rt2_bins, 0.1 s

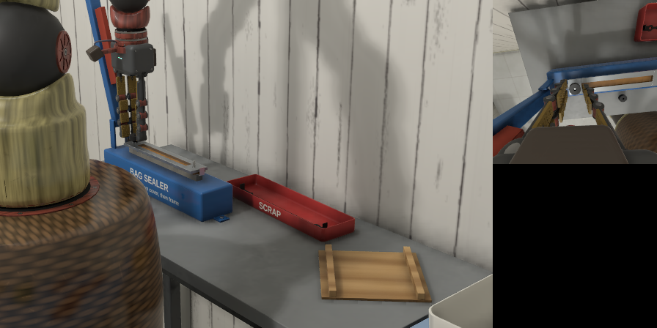R 392 434 112, 0 0 -100, 6 -100 0, 34. Camera -273 -989 576, 52 79 -33, 84 -55 0

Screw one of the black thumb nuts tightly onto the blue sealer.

0 128 128 128 128 128 168 189
